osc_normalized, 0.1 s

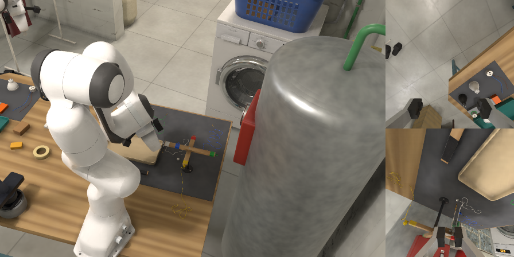R 371 -407 139, 9 -45 -89, 80 57 -21, 13. L 722 419 227, 6 -2 -100, -62 -79 -2, 80. Camera -525 -776 1218, 68 17 -72, 32 -95 7

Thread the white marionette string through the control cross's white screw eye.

[0.000, 0.000, 0.000, 0.000, 0.000, 0.000, 0.67, 0.000, 0.000, 0.000, 0.000, 0.000, 0.000, -1.00]
